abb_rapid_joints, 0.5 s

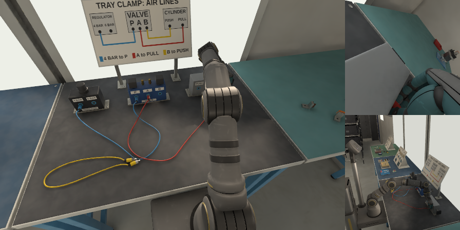R joints 7 44 -11 58 -30 73 81, 564 -220 58, -6 -1 -100, 2 -100 1, 6, tips 12 28 104, 17 49 105, 3 46 105. Torso joints 436. Base. Head -12 49. Camera 15 142 555, 64 -14 -75, -21 -98 0
MoveAbsJ [6.6,43.7,-11.2,58.3,-30.4,73.5,81.0], vmax, fine, tool0;
g_MoveTo 6.3;
Set_thumb [12.3,28.4,104.3];
Set_index [17.2,48.7,104.6];
Set_middle [2.5,45.8,105.2];
Set_torso [435.6];
Set_base [0.0,0.0,0.0];
Set_head [-11.9,48.9];

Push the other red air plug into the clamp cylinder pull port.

MoveAbsJ [6.6,47.6,-11.3,51.8,-29.6,76.9,82.0], vmax, fine, tool0;
g_MoveTo 0.0;
Set_thumb [15.2,43.4,99.3];
Set_index [17.2,41.4,102.0];
Set_middle [3.4,39.2,102.2];
Set_base [0.1,0.0,0.0];
